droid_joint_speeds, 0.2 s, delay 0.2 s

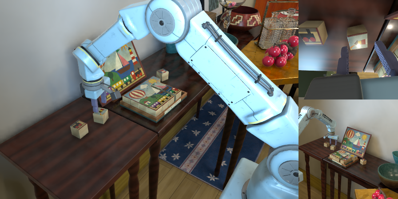R joints -6 47 -5 82 -12 60 -32, 656 37 69, 0 0 -100, 28 -96 0, 49. Torso joints 540. Base. Camera 104 513 595, 47 -68 -57, -82 -58 1

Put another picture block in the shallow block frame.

[0.00, 0.12, 0.02, 0.03, 0.06, -0.18, 0.06, 0.32, 0.000, 0.000, 0.000, 0.00]
